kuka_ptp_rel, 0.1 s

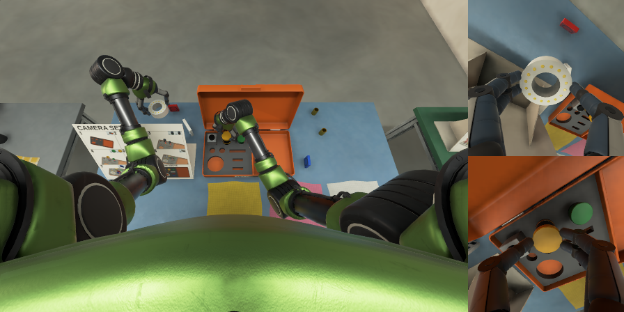R joints -27 10 97 23 -77 142, 498 39 89, -2 -4 -100, -41 -91 4, 40, tips 0 -28 144, 12 29 146, -12 29 146. L joints 22 23 98 43 -109 115, 575 340 203, 0 -1 -100, 47 -88 0, 72, tips 0 45 145, 12 -44 146, -12 -44 146. Torso joints 724. Base. Head 0 69. Camera 90 2 854, 36 0 -93, 0 -100 0

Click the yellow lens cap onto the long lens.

R: GRIP(25.6)
L: GRIP(56.9)
